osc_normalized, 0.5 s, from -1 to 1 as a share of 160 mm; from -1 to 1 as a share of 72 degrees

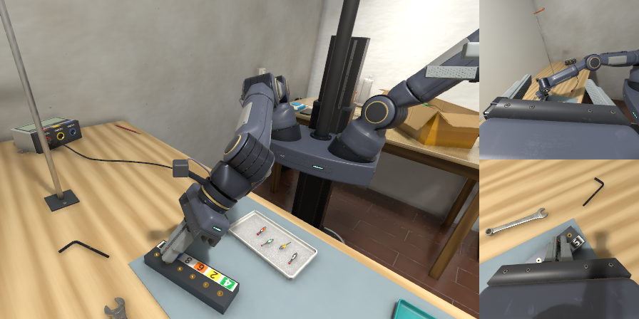R 777 -38 47, 54 -35 -76, -54 -84 0, 6. L 457 280 389, 27 -96 -7, -92 -23 -32, 110. Camera 994 225 405, -77 -46 -45, -54 84 7

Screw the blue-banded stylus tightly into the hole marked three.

[-0.002, 0.001, 0.002, 0.000, 0.000, 0.000, 0.74, 0.000, 0.002, 0.000, 0.000, 0.000, 0.000, -1.00]
